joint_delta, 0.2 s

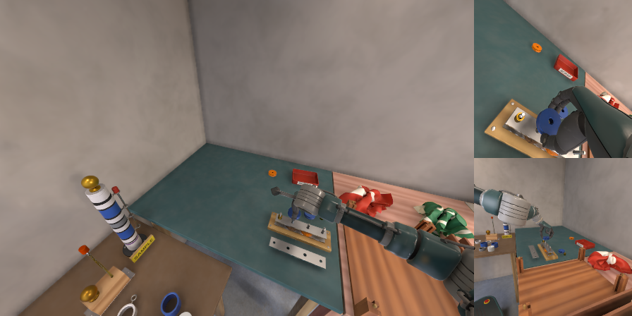R joints 58 59 -73 109 35 -76 79, 553 -253 890, 0 1 -100, 91 -42 -1, 44, tips 15 17 124, 24 76 125, 6 76 125, -10 41 56, -22 42 51. Torso joints 714. Base. Camera 141 -6 1453, 82 -1 -57, -2 -100 0

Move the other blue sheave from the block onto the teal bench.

R538455491423522510466485t501517497i499491499m500491498r500501499l501500501 T499 B500500500
